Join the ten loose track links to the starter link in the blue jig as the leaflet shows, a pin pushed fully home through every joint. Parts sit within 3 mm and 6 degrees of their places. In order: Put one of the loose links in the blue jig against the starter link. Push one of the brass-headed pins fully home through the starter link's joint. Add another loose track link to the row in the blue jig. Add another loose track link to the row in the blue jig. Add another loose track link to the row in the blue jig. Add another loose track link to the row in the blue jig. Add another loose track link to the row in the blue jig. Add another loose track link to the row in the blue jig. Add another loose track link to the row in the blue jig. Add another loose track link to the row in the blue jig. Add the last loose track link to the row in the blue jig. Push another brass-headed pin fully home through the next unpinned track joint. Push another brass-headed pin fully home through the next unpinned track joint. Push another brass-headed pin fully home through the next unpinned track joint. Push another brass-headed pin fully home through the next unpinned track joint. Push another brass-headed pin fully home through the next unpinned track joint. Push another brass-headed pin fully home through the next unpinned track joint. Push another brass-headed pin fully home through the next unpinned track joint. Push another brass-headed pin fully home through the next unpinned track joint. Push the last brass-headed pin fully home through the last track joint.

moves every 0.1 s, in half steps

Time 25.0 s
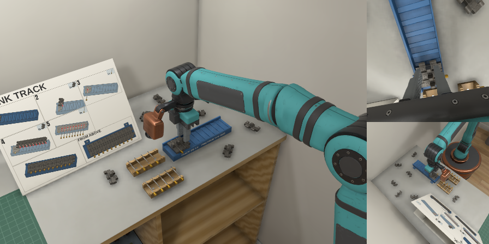C539 R501692466500600500557500418028

R502410592500498500500
R502430634
R502450658
R504470668
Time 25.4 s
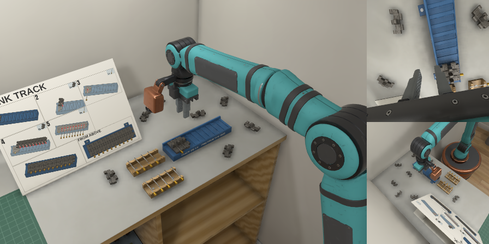C539 R500681486500600500558500419028

R505482673
R505492673
R504500676500498500500
R504508676
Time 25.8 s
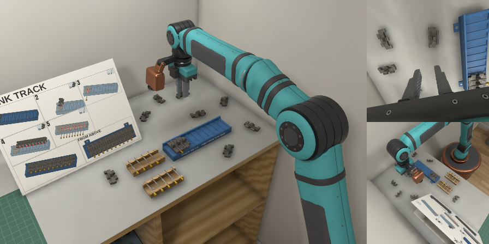C539 R500680513500600499558499419028

R503518674
R505536666
R504552650503498501500
R505566612
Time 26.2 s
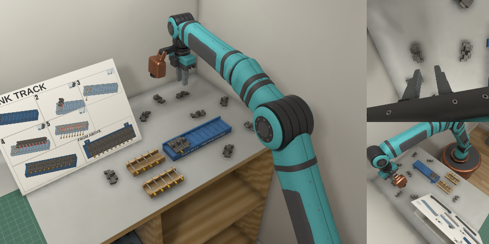C539 R500685539500600499559499419028

R503568571
R501550532
hold
hold
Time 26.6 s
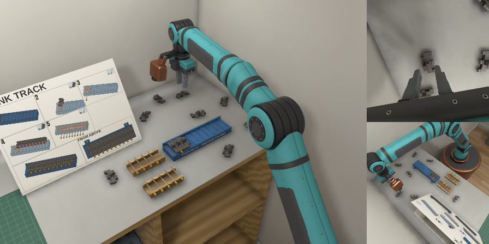C539 R500693545500600500559500420028

hold
hold
R502516499500500500496
R501534497
R501546497
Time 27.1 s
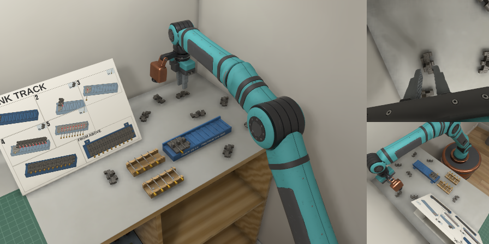C539 R500695545500600500559500420024

R502546499
R502534499
R502524499
hold
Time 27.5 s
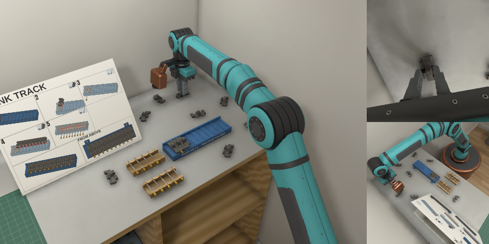C539 R500702545500600500559500420024

hold
hold
R502498499500500500476
hold
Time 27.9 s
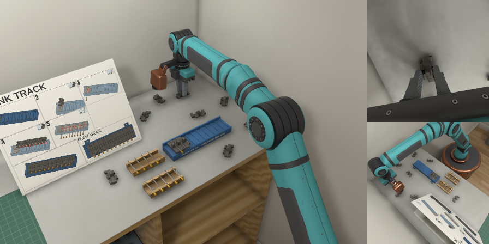C539 R500703545500600500559500420018

hold
hold
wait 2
R503470489500512500500
R504442476500526500500
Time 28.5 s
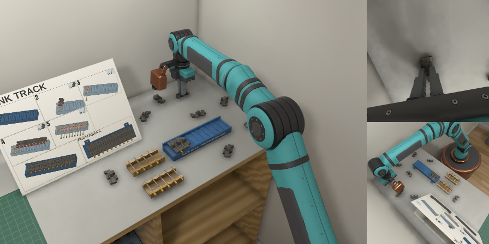C539 R500703545500600500559500419009

R507416439500548500500
R511412402500566500500
R512424371500578500500
R513436352500584500500
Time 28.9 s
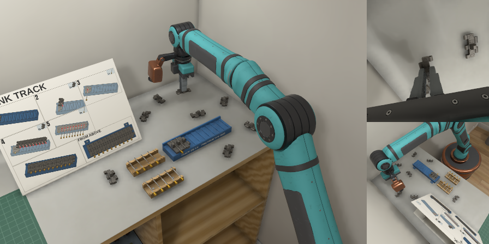C539 R501691533500600500531500405009

R515452343500584500500
R514464339500586500500
R515472336500586500500
R515478336501586502500
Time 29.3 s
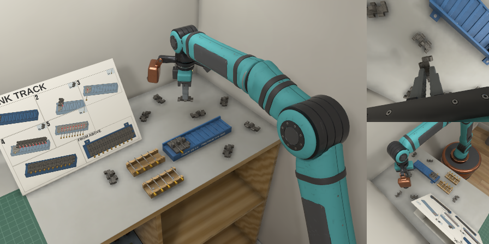C539 R503684509500600500485500401009

R517486335501586502500
R516496338501586502500
R516514345498584501500
R513534361498580501500
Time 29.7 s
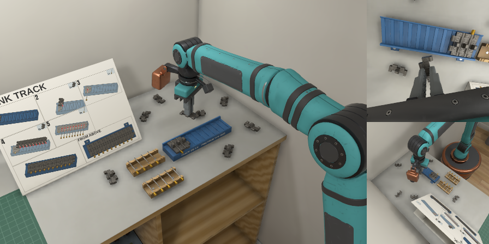C539 R506684483500600501442501419009

R511552399498566501500
R506558438500548500500
R504544472500528500500
hold
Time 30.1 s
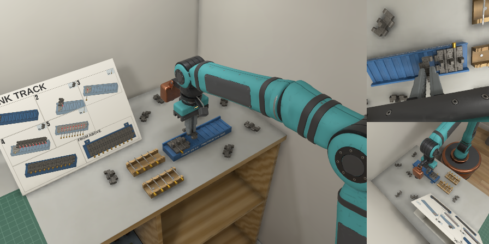C539 R507692470500600500420500440009

hold
R503498498
hold
hold
R502506499
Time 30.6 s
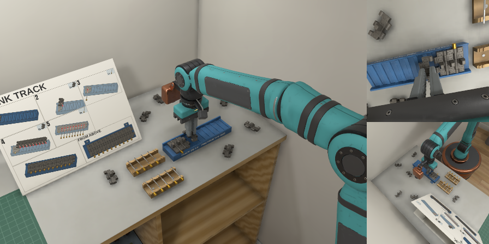C539 R507693470500600500419500442009

R502512499500502500500
R502516499
R501514497
R497508495500500500500
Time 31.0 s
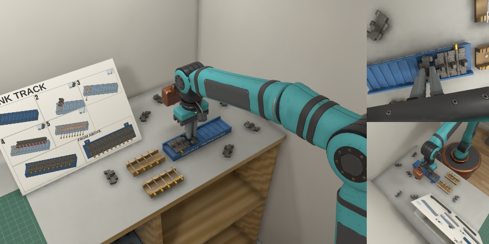C539 R507696470500600500418500442009

R493504493
R490500492
R493500493
R494502494
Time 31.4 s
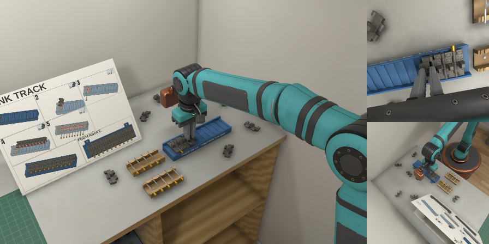C539 R506697469500600500418500442009

R498504497
hold
R502502499
hold
hold
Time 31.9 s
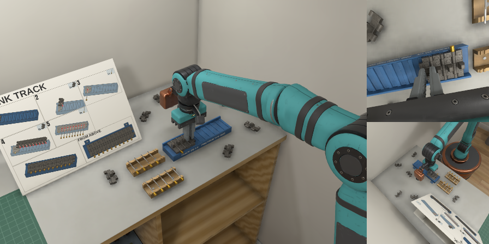C539 R505698469500600500418500442009

R502500499500500500510
R502500499500500500503
R503486501
R502460499
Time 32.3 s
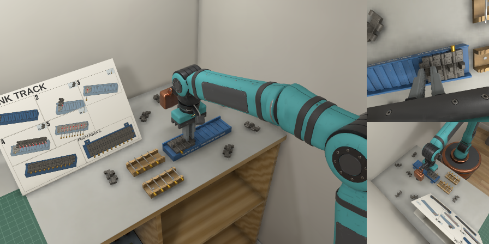C539 R505697469500600500418500442012

R509436518500502500516
R518424552500508500500
R527436591500512500500
R533456620500516500500
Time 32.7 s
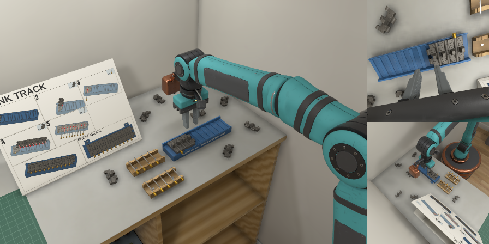C539 R508687477500600500416500446028

R536478635500516500500
R539492640500516500500
R538508639500516500500
R535522631500516500500
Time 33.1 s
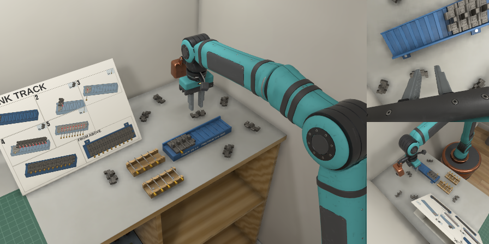C539 R513686499500600499412500453028

R530536606502514499500
R519544573503510501500
R511540538503506501500
hold
